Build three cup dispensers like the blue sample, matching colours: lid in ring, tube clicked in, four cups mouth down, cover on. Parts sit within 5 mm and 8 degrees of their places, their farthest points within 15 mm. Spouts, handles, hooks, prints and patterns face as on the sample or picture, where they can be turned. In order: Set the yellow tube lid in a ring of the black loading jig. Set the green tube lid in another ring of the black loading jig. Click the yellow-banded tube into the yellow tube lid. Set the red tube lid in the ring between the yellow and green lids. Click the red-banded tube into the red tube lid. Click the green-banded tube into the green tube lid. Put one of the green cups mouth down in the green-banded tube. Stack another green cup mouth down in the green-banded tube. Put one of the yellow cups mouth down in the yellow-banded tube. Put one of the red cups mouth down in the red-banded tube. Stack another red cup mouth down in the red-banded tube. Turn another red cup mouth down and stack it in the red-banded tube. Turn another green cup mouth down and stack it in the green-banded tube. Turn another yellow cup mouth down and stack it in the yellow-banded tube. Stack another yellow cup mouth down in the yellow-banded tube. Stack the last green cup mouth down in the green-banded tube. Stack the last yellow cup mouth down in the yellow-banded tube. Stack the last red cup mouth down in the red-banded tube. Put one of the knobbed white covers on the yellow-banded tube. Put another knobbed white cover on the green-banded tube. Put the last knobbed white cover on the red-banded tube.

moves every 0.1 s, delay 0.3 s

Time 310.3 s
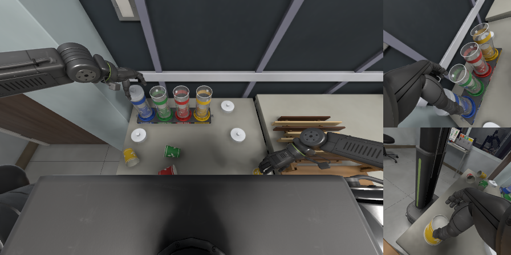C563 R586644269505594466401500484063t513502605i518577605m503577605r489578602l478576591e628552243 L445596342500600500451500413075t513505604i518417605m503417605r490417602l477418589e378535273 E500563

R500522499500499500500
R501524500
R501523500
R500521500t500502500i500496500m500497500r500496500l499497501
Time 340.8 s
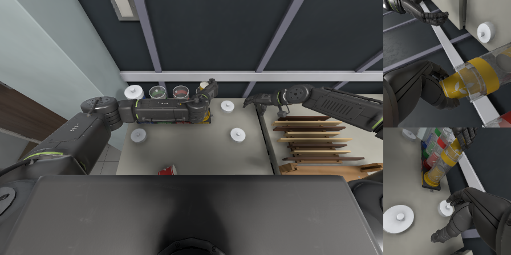C563 R575631340500600500422500563075t513495604i518583605m503583605r489583602l477583588e623556265 L516613358475539588404502472046t512492604i518433605m504434605r490439602l477437592e431584304 E500563

Lt500506500i500492500m500491500r500487500l500487499
Lt500504500m500493500r500488500
hold
L499499498i499499500
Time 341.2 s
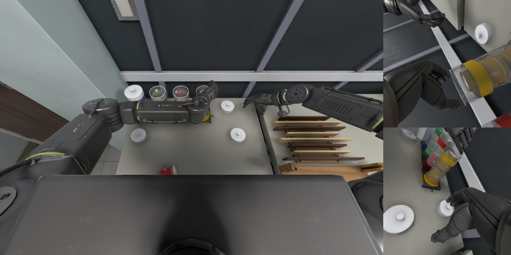C563 R575630340500600500422500563075t513495604i518583605m503583605r489583602l477583588e623556265 L516614358475539588404502472057t512496604i518427605m503427605r490431602l477428592e431585304 E500563

hold
hold
L499499499
hold
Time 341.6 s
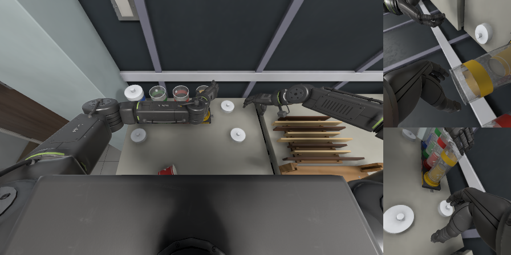C563 R575630340500600500422500563075t513495604i518583605m503583605r489583602l477583588e623556265 L516613358475539588404502472062t512498604i518423605m503424605r490424602l477422591e431585304 E500563

hold
L499492499498498496500
L499485498496496492500
L496484492494495486500
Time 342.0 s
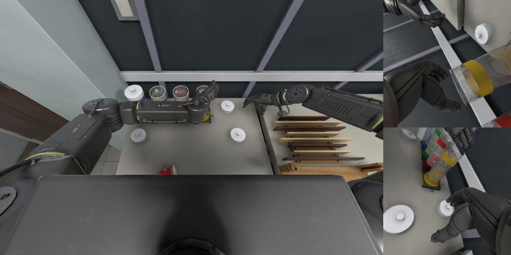C563 R575630340500600500422500563075t513495604i518583605m503583605r489583602l477583588e623556265 L516613358475539588404502472062t512498604i517423605m503424605r490424602l477422591e431585304 E500563

L492490484493495482500i500499500m500499500r500499500l500499500
L488498473493497479500
L485504466494498478500
L483507462494499478500e471520474
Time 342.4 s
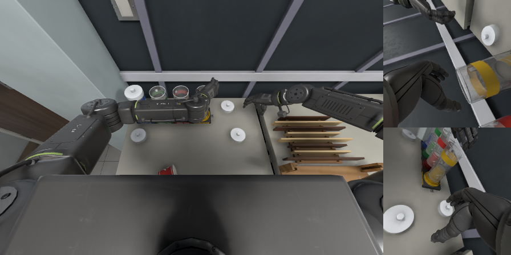C563 R575631340500600500422500563075t513495604i518583605m503583605r489583602l477583588e623556265 L514609355478550584407516466063t512498604i517423605m503423605r490423602l477422591e428586303 E500563

L482509461494500478500e470519471
L482510461494500478500e470518468
L482510461494500477500e470518464
L481511461494500477500e471516461
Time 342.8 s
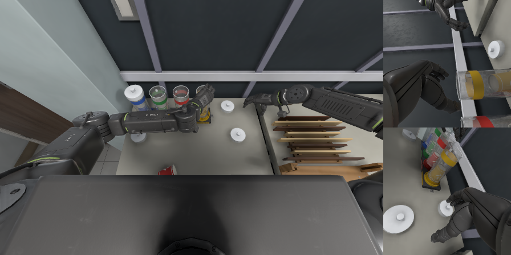C563 R575630340500600500422500563075t513495604i518583605m503583605r489583602l477583588e623556266 L509612342492561579415537463063t512498604i517423605m503423605r490423602l477422591e419593294 E500563

L480512461494499478500e471513459
L479513461493499478500e471510457
L478514461492499479500e471507456
L476516461491499479500e470503455
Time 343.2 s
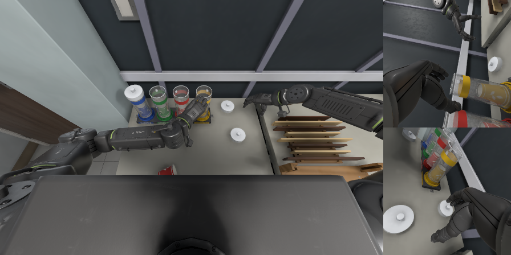C563 R575630340500600500422500563075t513495604i518583605m503583605r489583602l477583588e623556266 L504616330507566575426554460063t512498604i517423605m503423605r490423602l477422591e408599281 E500563

L473518461490498479500e470498455
R499499499 L470520461488498480500
L468522462487497481500
L467523463485496482500
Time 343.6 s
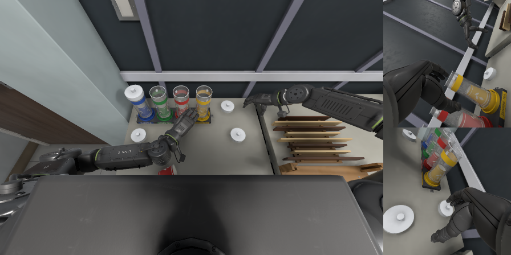C563 R575630340500600500422500563075t513495604i518583605m503583605r489583602l477583588e623557266 L496622315526570566445567450063t512498604i517423605m503423605r490423602l477422591e398600265 E500563

L467522465484495483500
L469520467484494485500
L472519469484493485500
L474517470484492486500
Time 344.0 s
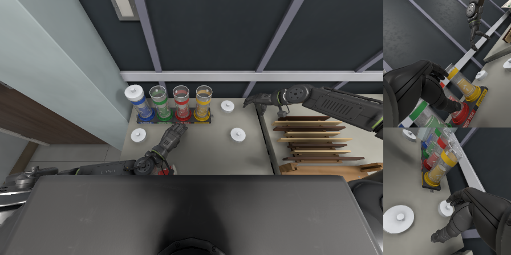C563 R575630340500600500422500563075t513495604i518583605m503583605r489583602l477583588e623557266 L485630302538574555462567436063t512498604i517423605m503423605r490423602l477422591e388595251 E500563

L476515472483491486500
L477513473483490487500
L479513474483490488500
L480512474483489489500e492486492
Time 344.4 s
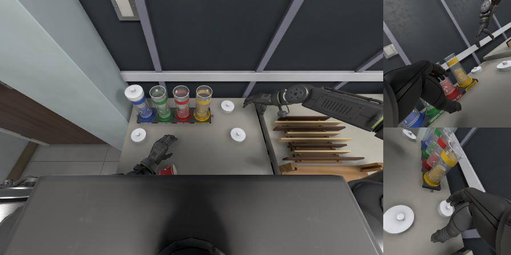C563 R575630340500600500422500563075t513495604i518583605m503583605r489583602l477583588e623557266 L477636293546577545478559422063t512498604i517423605m503423605r490423602l477422591e382589243 E500563

L480511475483489489500
L481511475483489489500
L481511475483489489500
L482511475483489489500
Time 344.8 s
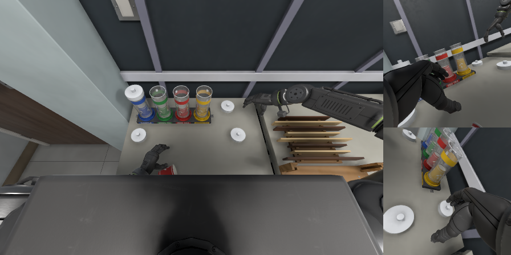C563 R575631341500600500422500563075t513495604i518583605m503583605r489583602l477583588e623557266 L469641283553578534498541409063t512498604i517423605m503423605r490423602l477422591e379584240 E500563

L482510476483489489500
L482510476483489489500
L482511476484489489500
L486513481486490490500
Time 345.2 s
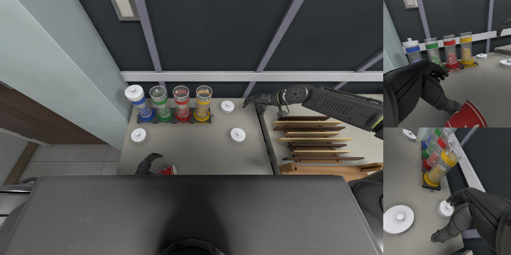C563 R575631341500600500422500563075t513495604i518583605m503583605r489583602l477583588e623557266 L463644275558577526513523404063t512498604i517423605m503423605r490423602l477422591e377579237 E500563

L492515486489492491500
L496511493
L498506496497498498500
hold
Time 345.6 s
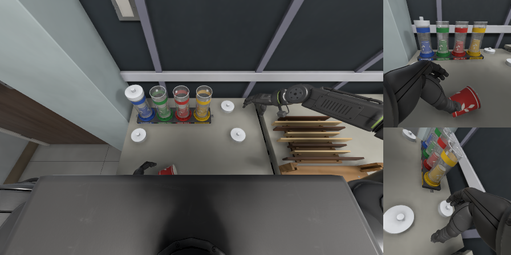C563 R575631341500600500422500563075t513495604i518583605m503583605r489583602l477583588e623557266 L459648268565573521527503404063t512498604i517423605m503423605r490423602l477422591e375576236 E500563

hold
L500499499
L501501499
L503510500
L506520502
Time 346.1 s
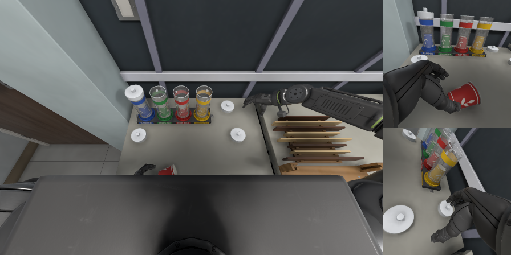C563 R575631341500600500422500563075t513495604i518583605m503583605r489583602l477583588e623557266 L458650267566572520529500404063t512498604i517423605m503423605r490423602l477422591e376576235 E500563

L508528503
L509531503
L509531502500501500500
L508528502t501496500i500503500m500503500r500503500l500503501
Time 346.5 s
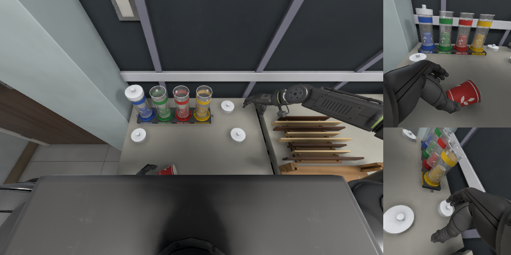C563 R575631341500600500422500563075t513495604i518583605m503583605r489583602l477583588e623557266 L460655268566572520529500404063t512498604i517423605m503423605r490423602l477422591e378581235 E500563

L506520501t501494500i500505500m500505500r500505500l500505501
Li500505500m500505500r500505500l500505501
Lt500495500i500505500m500505500r500505500l500503500
Lt500495500i500505500m500505500r500505500l499501499e500501504
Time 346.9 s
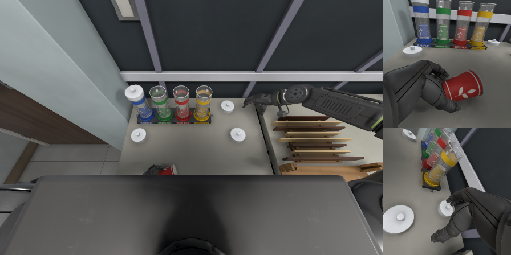C563 R575631341500600500422500563075t513495604i518583605m503583605r489583602l477583588e623557266 L463665269566572519528500404058t513495604i517425605m503425605r490425602l477426592e382589234 E500563

L500500499t500495500i500505500m500505500r500505500l499499499
Lt499500500i501500500m500505500r500505500l499498498
Lt500497500i500501500m499500500r500504500l499501498
Lt500494500i500502500l500503498
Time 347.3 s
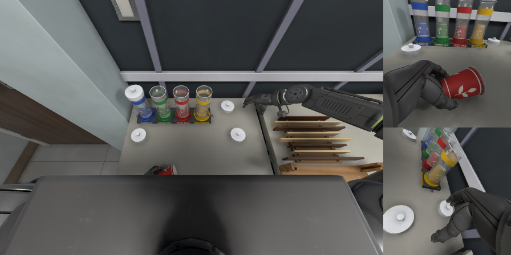C563 R575630341500600500422500563075t513495604i518583605m503583605r489583602l477583588e623557266 L463666269566572519528500404048t513491604i517430605m503431605r490431602l478432593e383589235 E500563

Lm500499500
Lt500494500i500503500m501502500r500502500l500501500
Li500504500
Ll500501500
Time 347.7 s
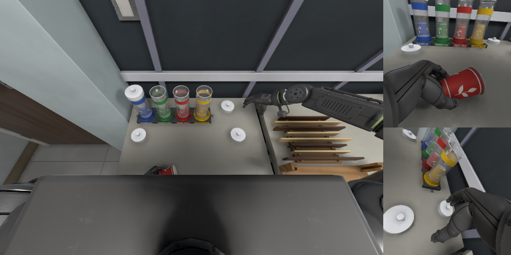C563 R575630341500600500422500563075t513495604i518583605m503583605r489583602l477583588e623557266 L463666269566572519528500404047t513490605i518430605m503431605r490435602l477434592e383589235 E500563

Lr500501500
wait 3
L500501500
hold
hold
L500500499
Lt499494500i500503500m500502500
hold
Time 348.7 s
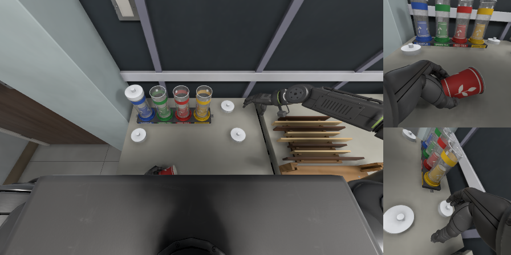C563 R575630341500600500422500563075t513495604i518583605m503583605r489583602l477583588e623557266 L463666269566572519528500404045t513489605i518431605m504432605r490436602l477435592e383590235 E500563

L501493503500501501500
L502480509501502502500
L504469523501505504500
L507465538500507504500
L510465551500508504500
L512464556500509504500
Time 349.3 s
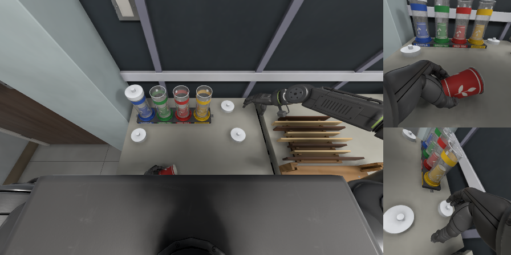C563 R575630341500600500422500563075t513495604i518583605m503583605r489583602l477583588e623557266 L464661272565574518526501403044t512489605i518432606m504432606r490436602l477435592e381587237 E500563

L513462557501509505500t501495499m500502499r500501500l500501500e498491534
L515461555502510506500e500492538
L517460553503510507500
L519459551504511509500
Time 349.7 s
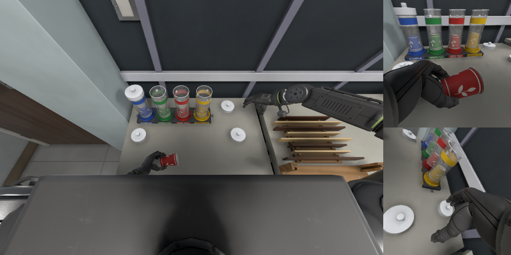C563 R575630341500600500422500563075t513495604i518583605m503583605r489583602l477583588e623557266 L468649291562578511515502401044t512488605i518432606m504432606r490436602l477435592e379583246 E500563

L521457549505511510500
L523455547506511512500
L524454545507511513500
L526453543508512515500e522490554
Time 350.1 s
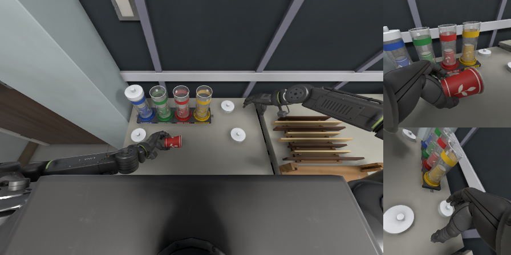C563 R575630340500600500422500563075t513495604i518583605m503583605r489583602l477583588e623557266 L474635309555583507502507400044t513488604i518432606m504432605r490436602l477436592e381581260 E500563

L527453540509513516500e525485555
L527454536510513516500e528482553
L525456533511512517500e528480548
L522459531511511517500
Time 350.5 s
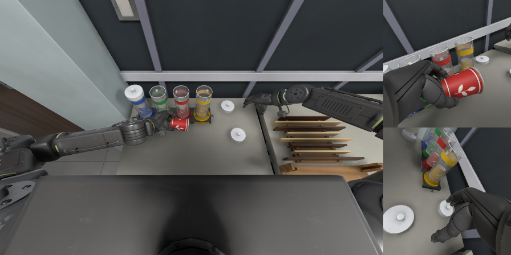C563 R575630340500600500422500563075t513495604i518583605m503583605r489583602l477583588e623557266 L483619325541591508486515402044t513488604i518432606m504432605r490436602l477436592e388579278 E500563

L519462529511511517500
L515466527511511517500
L511470524511510518500
L508473523512510518500
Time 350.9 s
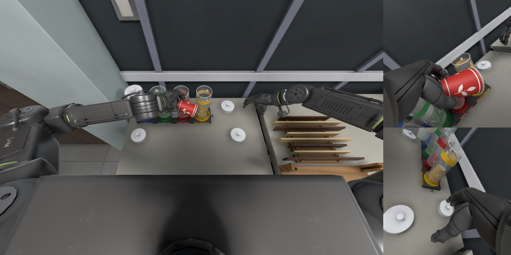C563 R575631340500600500422500563075t513495604i518583605m503583605r489583602l477583588e623556265 L491605337523596516468523408044t513488604i518432606m504432605r490436602l477436592e398571293 E500563

L505476521512509518500
L501479520512509518500
L498483518512508518500e512477512
L494486516512508519500e509479509
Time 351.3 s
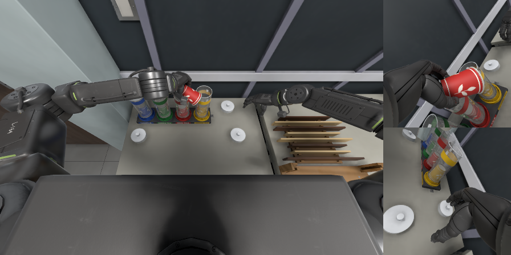C563 R575631340500600500422500563075t513495604i518583605m503583605r489583602l477583588e623556265 L494595346504596527451526416044t513488604i518432606m504432605r490436602l477436592e405563302 E500563

L492488514512508519500
L490491514511508519500
L489494512511508519500
L490498511511508519500
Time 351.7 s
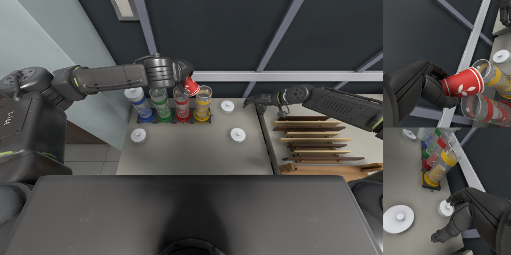C563 R575631340500600500422500563075t513495604i518583605m503583605r489583602l477583588e623556265 L492590352489591539439525425044t513488604i518432606m504432605r490436602l477436592e408556305 E500563

L492504507511509519500
L495510503510510518500
L498516500509510518500
L499520498508511518500
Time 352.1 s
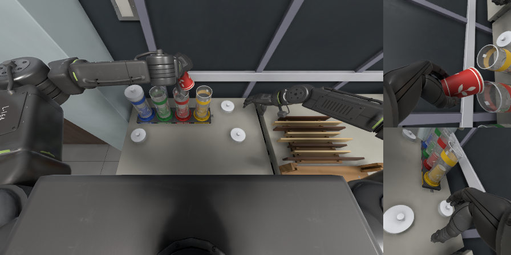C563 R575631340500600500422500563075t513495604i518583605m503583605r489583602l477583588e623556265 L489588357473580553427519434044t513488604i518432606m504432605r490436602l477436592e409553306 E500563

L500519498507510518500e507500504
L500517498506509515500e505500503
L499511498504506511500e506498503
L499506498
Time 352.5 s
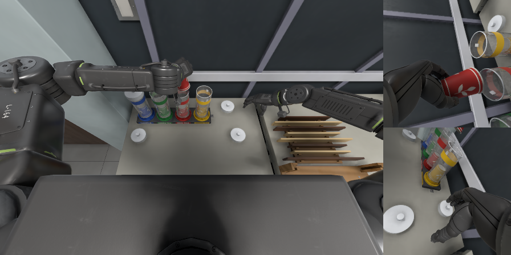C563 R575631340500600500422500563075t513495604i518583605m503583605r489583602l477583588e623556265 L488594358463565566415506447044t513488604i518432606m504432605r490436602l477436592e410554307 E500563

hold
hold
hold
hold
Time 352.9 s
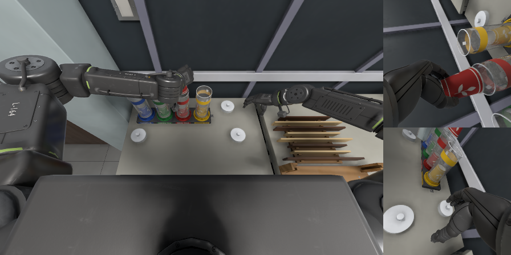C563 R575631340500600500422500563075t513495604i518583605m503583605r489583602l477583588e623556265 L488597358461559571412500452044t513488604i518432606m504432605r490436602l477436592e412553307 E500563

hold
L498499499
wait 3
L498508498501500500500
L498518497
L498528498
